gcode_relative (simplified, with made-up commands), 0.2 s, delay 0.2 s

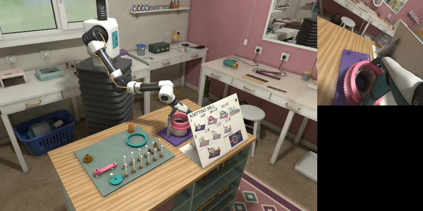R 592 -246 911, -2 3 -100, 88 47 0, 96, tips 16 -23 118, 21 114 120, 4 114 121, -12 111 120, -27 105 102. Base. Camera 749 -1390 1672, -22 84 -51, 96 26 2

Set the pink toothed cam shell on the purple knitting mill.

G91 G1 X0.4 Y-0.1 Z-4.6
